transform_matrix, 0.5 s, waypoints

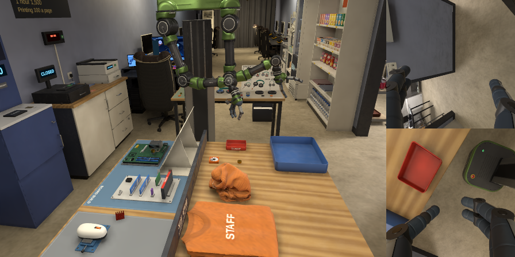R 396 198 992, 0 0 -100, -92 -39 0, 36, tips 0 -27 145, 12 26 146, -12 26 146. L 265 636 1122, 32 71 -62, -25 -57 -78, 126, tips 0 75 145, 12 -74 147, -12 -74 147. Base. Camera 2008 -208 1624, -92 6 -39, 9 99 -5
right matrix: 0.391 -0.920 -0.005 0.396 -0.920 -0.391 -0.001 0.198 -0.001 0.005 -1.000 0.992; gripper: 0.036; thumb: 0.000 -0.027 0.145; index: 0.012 0.026 0.146; middle: -0.012 0.026 0.146
left matrix: 0.911 -0.255 0.325 0.265 -0.413 -0.566 0.714 0.636 0.002 -0.784 -0.621 1.122; gripper: 0.126; thumb: 0.000 0.075 0.145; index: 0.012 -0.074 0.147; middle: -0.012 -0.074 0.147
base: 0.000 0.000 0.000

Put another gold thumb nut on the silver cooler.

right matrix: 0.391 -0.920 -0.004 0.396 -0.920 -0.391 0.000 0.198 -0.002 0.004 -1.000 0.992; index: 0.012 0.026 0.147
left matrix: 0.911 -0.255 0.325 0.265 -0.413 -0.566 0.713 0.636 0.002 -0.784 -0.621 1.122
base: 0.085 0.124 -0.127
